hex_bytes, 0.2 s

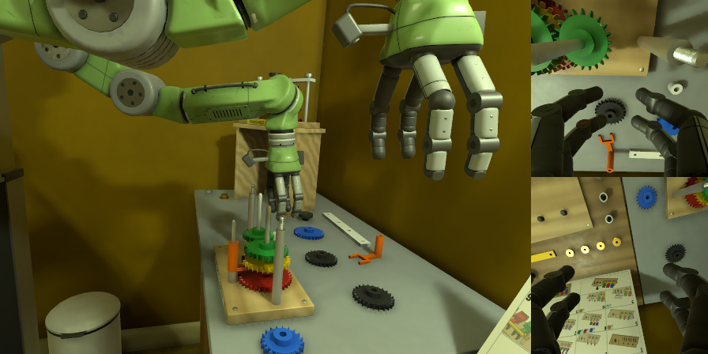R 161 31 318, 9 100 0, -4 0 100, 100, tips 18 -58 146, 18 58 146, -18 58 146, -18 -58 146. L 54 211 685, 9 100 2, -24 0 97, 36, tips 18 26 147, 18 -27 147, -18 -22 146, -18 22 146. Base. Camera 335, 1 20 98, 100 -5 0

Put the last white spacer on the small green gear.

7FC80180280080080034C80080080080080080080080080080080080078EA3686880B8597F2B708008008008008008008007F4806800800800800800800
